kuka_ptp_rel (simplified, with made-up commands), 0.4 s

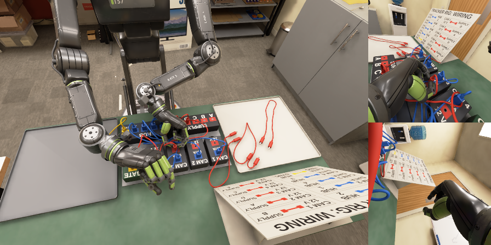R joints 53 2 -31 38 117 -33 -135, 733 18 166, 81 34 -48, -1 83 56, 13, tips 15 27 124, 15 67 125, 6 43 74, -10 41 66, -22 39 59. L joints 47 11 -78 80 -14 -97 158, 582 79 67, 75 -10 -65, -21 -97 -10, 2, tips 18 -33 108, 18 -55 110, 6 -45 63, -10 -44 56, -22 -42 51. Torso joints 429. Base. Camera 848 23 625, -54 16 -82, 21 98 5

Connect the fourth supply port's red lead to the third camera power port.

R: PTP_REL {A1 0.05, A2 -0.05, A3 0.04, A4 -0.15, A5 0.03, A6 -0.05, A7 -0.08}
R: GRIP(13.0)
L: PTP_REL {A1 -0.19, A2 0.10, A3 -0.02, A4 -0.10, A5 -0.11, A6 0.21, A7 0.13}
L: GRIP(0.0)
